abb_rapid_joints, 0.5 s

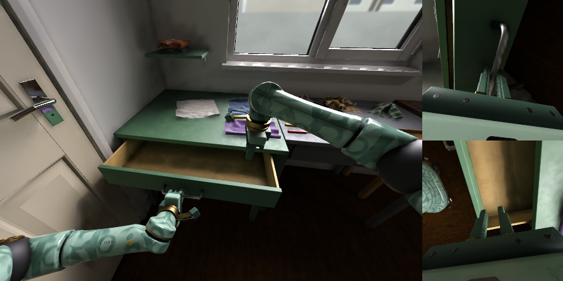R joints 104 15 -82 71 119 -111 0, 637 -66 850, 7 4 -100, 100 3 7, 22. L joints 47 43 -76 115 2 -83 21, 551 176 671, 87 1 -49, -49 0 -87, 12. Torso joints 169. Base. Head 8 38. Camera 234 13 1212, 78 11 -62, 14 -99 0
T_ROB_R: MoveAbsJ [104.0,15.0,-82.1,70.9,119.0,-111.5,-0.3], vmax, fine, tool0;
T_ROB_R: g_MoveTo 22.5;
T_ROB_L: MoveAbsJ [47.1,42.8,-75.7,115.4,1.6,-82.7,20.7], vmax, fine, tool0;
T_ROB_L: g_MoveTo 11.7;
Set_torso [169.2];
Set_base [0.0,0.0,0.0];
Set_head [7.9,38.1];

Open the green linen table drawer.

T_ROB_R: MoveAbsJ [104.0,15.2,-82.1,71.2,119.0,-111.4,-0.1], vmax, fine, tool0;
T_ROB_L: MoveAbsJ [45.2,43.3,-75.7,117.8,0.7,-84.4,21.5], vmax, fine, tool0;
T_ROB_L: g_MoveTo 0.0;
